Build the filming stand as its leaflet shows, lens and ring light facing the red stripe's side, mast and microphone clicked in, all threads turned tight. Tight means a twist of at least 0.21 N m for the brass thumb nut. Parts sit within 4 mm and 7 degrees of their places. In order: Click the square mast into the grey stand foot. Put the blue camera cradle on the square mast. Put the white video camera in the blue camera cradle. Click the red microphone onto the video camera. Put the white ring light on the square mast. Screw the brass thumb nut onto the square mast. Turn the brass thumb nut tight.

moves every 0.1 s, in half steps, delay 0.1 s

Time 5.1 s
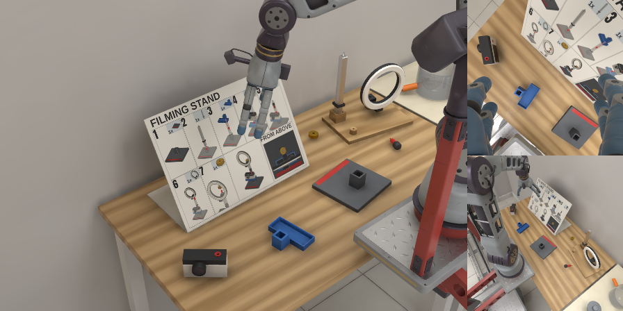C537 R506682529478598504512499599126t518426647i518574647m482574647r482426647e606585508

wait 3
R500502500e496492499
Re492486499
Re490482498
Re490480498
Re488478498
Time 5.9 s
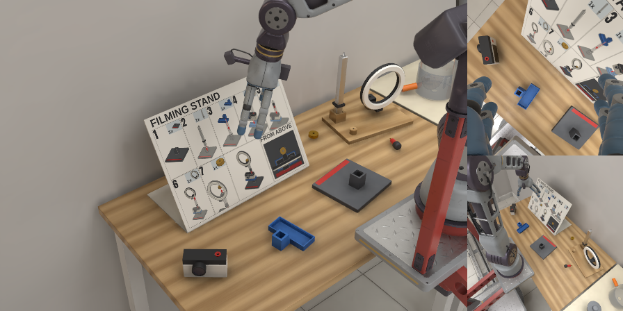C537 R506682529478598504512499599126t518426647i518574647m482574647r482426647e605583508

Re486476498
Re484474497
R498500502e482470497
Re480468497
Re480468497
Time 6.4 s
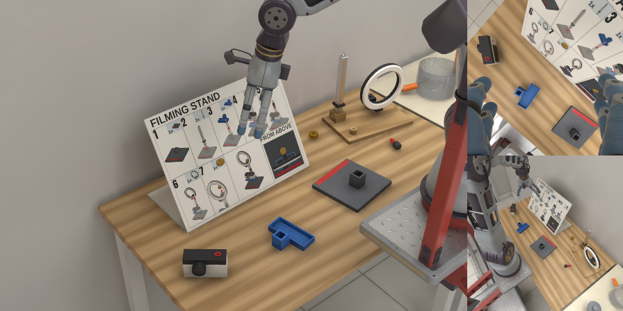C537 R506682530478598504512499599126t518426647i518574647m482574647r482426647e600574507

Re480468497
Re478468496
Re478468496
Re478470496
Re478472496
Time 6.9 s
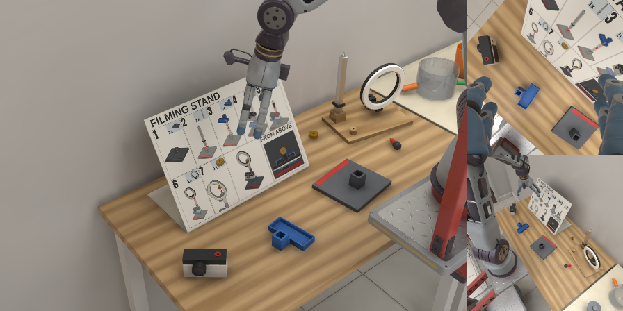C537 R506682529478598504512499599126t518426647i518574647m482574647r482426647e595567506

Re478474496
Re478474496
Re478474496
Re478476496
R500500500e481478495
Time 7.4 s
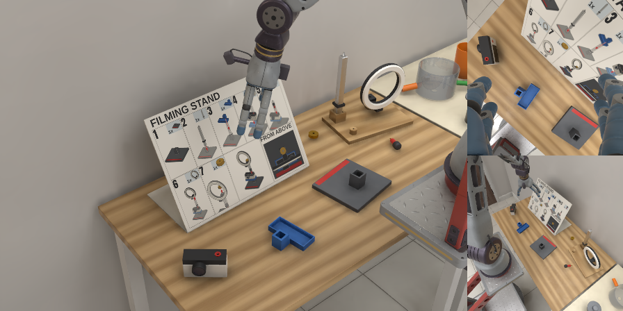C537 R506682530478598504512499599126t518426647i518574647m482574647r482426647e589560505

Re481480495
Re483482495
R500498500e485484495
Re489488496
Re492492497
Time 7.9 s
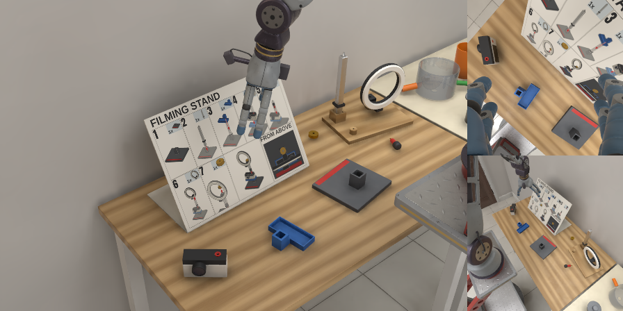C537 R506682530479598504512499599126t518426647i518574647m482574647r482426647e584555504

Re494494497
R500498498e496494497
Re496494497
hold
hold
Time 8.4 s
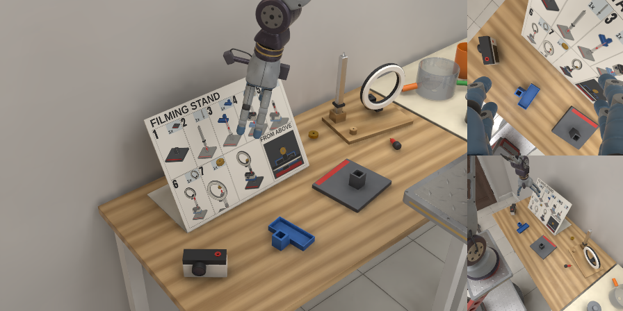C537 R506682529478598504512499599126t518426647i518574647m482574647r482426647e582553503

hold
hold
hold
R516504515503504505500t500501500
R533508532507508509500t500504500i500496500m500496500r500504500
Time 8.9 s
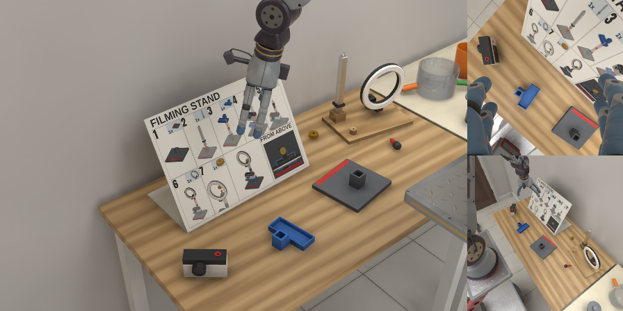C537 R506682529478598504512499599126t518426647i518574647m482574647r482426647e582553503

R554512552510512514500t500507500i500493500m500493500r500507500
R568518568513516516500t500510500i500490500m500490500r500510500
R576522578515520519500t500510500i500490500m500490500r500511500
R580522578517522521500t500509500i500489500m500489500r500511500
R584522581517522521500t500506500i500489500m500489500r500511500
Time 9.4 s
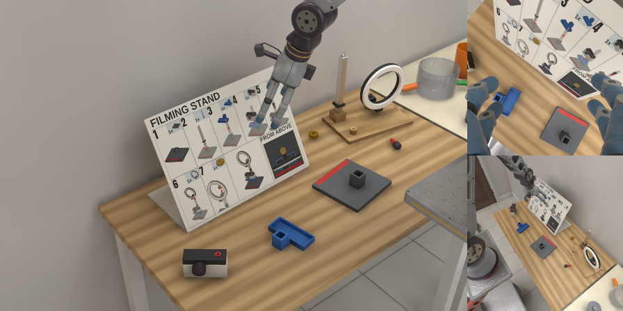C537 R521686545467593517525491596110t518437647i518563647m482563647r482437647e589550508

R585522583517522519500t500505500i500489500m500489500r500511500
R585524585517524519500t500505500i500489500m500489500r500511500
R584522581519526519500t500506500i500489500m500489500r500511500
R582522581519526519500t500508500i500489500m500489500r500511500
R582522581517528521500t500508500i500489500m500489500r500511500
